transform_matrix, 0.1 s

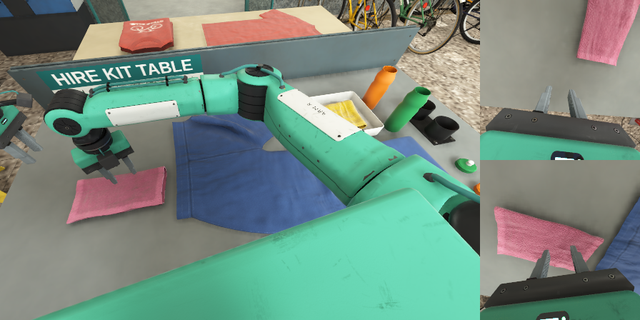R 497 194 71, -5 1 -100, 34 -94 -3, 42. L 606 404 116, -6 0 -100, -99 13 6, 34. Base. Camera 124 -20 544, 55 -19 -82, -32 -95 0
right matrix: 0.939 0.340 -0.054 0.497 0.341 -0.940 0.011 0.194 -0.047 -0.028 -0.998 0.071; gripper: 0.042
left matrix: -0.132 -0.990 -0.058 0.606 -0.991 0.132 -0.004 0.404 0.011 0.057 -0.998 0.116; gripper: 0.034
base: 0.000 0.000 0.000

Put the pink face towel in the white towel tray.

right matrix: 0.977 0.212 -0.037 0.490 0.212 -0.977 0.010 0.208 -0.034 -0.018 -0.999 0.069
left matrix: -0.131 -0.990 -0.041 0.607 -0.991 0.131 -0.003 0.414 0.008 0.041 -0.999 0.121
